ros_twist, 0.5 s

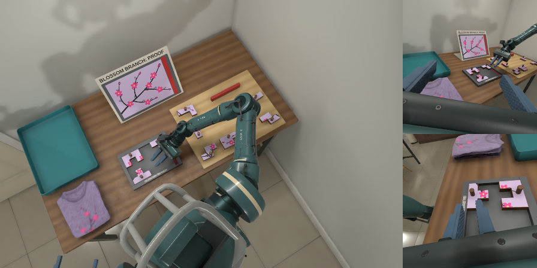R 409 -100 103, 3 85 -52, 100 -3 2, 21. L 261 326 287, 67 -74 -8, -74 -66 -11, 110. Base. Camera 37 -42 1349, 25 -23 -94, -67 -74 0

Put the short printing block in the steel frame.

right_twist: {linear: {x: -0.023, y: -0.235, z: 0.012}, angular: {x: 0.09, y: -0.01, z: -0.37}}
right_gripper: {position: 0.021}
left_twist: {linear: {x: 0.000, y: 0.000, z: 0.000}, angular: {x: 0.00, y: 0.00, z: 0.00}}
left_gripper: {position: 0.110}
cmd_vel: {linear: {x: 0.000, y: 0.000}, angular: {z: 0.000}}
